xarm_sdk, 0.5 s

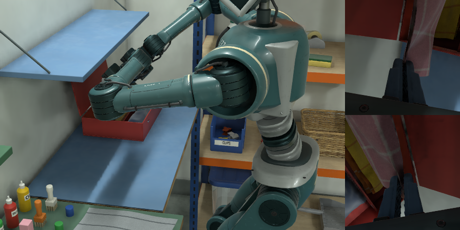R 590 -214 158, 67 -11 -73, 74 12 66, 7. L 546 -4 171, 69 -7 -72, -72 -10 -68, 3. Base. Camera -254 1274 799, 36 -83 -42, -92 -40 0
right.set_servo_cartesian([589.9, -214.0, 158.4, 137.7, 9.4, 90.6])
right.set_gripper_position(52)
left.set_servo_cartesian([546.0, -4.3, 170.6, -136.6, -7.2, -88.5])
left.set_gripper_position(26)
base.move(0.0, 0.0, 0.0)

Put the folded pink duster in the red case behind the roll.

right.set_servo_cartesian([626.3, -266.7, 147.8, 139.1, 10.4, 92.8])
right.set_gripper_position(45)
left.set_servo_cartesian([575.5, -59.1, 163.6, -134.2, -7.1, -86.3])
left.set_gripper_position(38)
base.move(-0.1, 0.0, 0.0)
